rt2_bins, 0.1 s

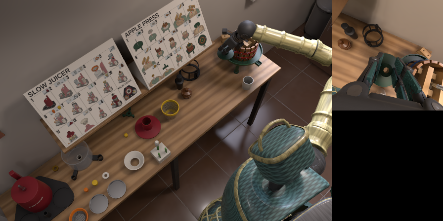R 792 -365 1009, 42 11 -90, 26 -97 0, 31. Base. Camera -47 446 2323, 45 -22 -87, -52 -85 -5

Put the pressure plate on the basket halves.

0 128 118 144 128 128 128 219 128 128 128
